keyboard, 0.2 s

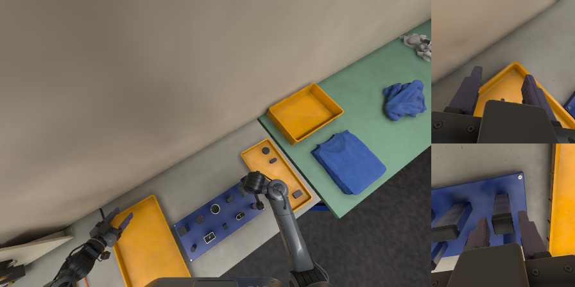R 148 854 91, 0 100 0, 85 0 53, 43. L -405 801 -22, 25 62 75, 95 0 -31, 59. Base. Head 0 69. Camera 971, 0 93 36, 100 0 0

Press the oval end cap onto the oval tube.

-
